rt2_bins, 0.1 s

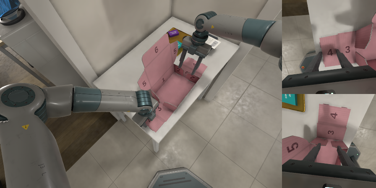R 755 -143 887, -14 17 -97, -75 -66 -1, 72. L 525 113 815, 5 -6 -100, 66 -74 8, 62. Base. Camera 288 115 1539, 48 2 -88, -14 -99 -10

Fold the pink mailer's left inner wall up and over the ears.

0 128 128 128 128 128 128 110 128 128 128 127 128 128 137 128 128 128
